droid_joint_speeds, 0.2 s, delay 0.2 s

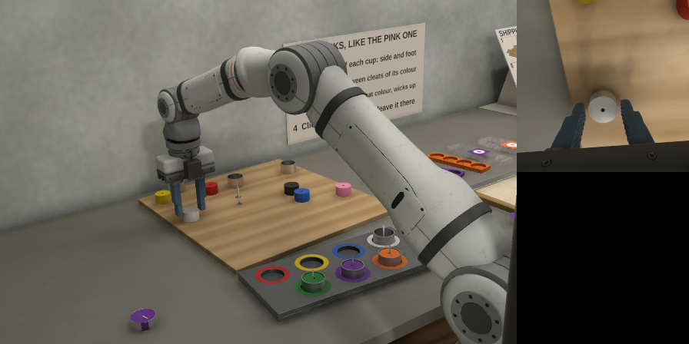R joints -8 49 62 0 70 9, 738 101 41, 0 0 -100, 0 -100 0, 42. Torso joints 351. Base. Camera -315 558 529, 81 -48 -35, -53 -84 -6

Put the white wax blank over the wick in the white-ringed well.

[0.01, -0.02, 0.04, 0.02, -0.05, -0.01, 0.68, 0.000, 0.000, 0.000, 0.00]
